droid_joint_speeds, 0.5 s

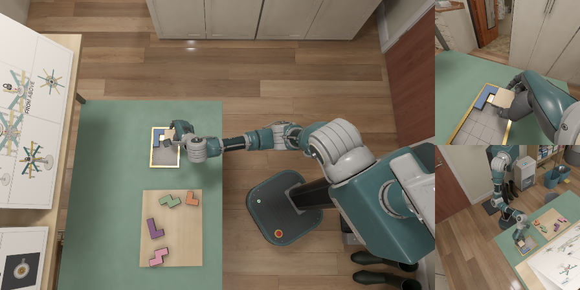R joints -6 19 23 100 -22 -80 111, 395 -536 58, 46 -24 -85, -48 -88 -1, 31, tips 16 15 125, 15 76 125, 6 45 63, -11 43 56, -22 42 51. Torso joints 856. Base. Camera 400 -165 1172, -13 -21 -97, -86 50 0

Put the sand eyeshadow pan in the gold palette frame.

[0.00, -0.01, 0.02, -0.07, -0.03, 0.05, 0.05, 0.83, 0.000, 0.000, 0.000, 0.000, 0.000, 0.000, 0.000, 0.000, 0.000, 0.000, 0.000, 0.000, 0.000, 0.000, 0.000, 0.000, 0.000, 0.000, 0.000]
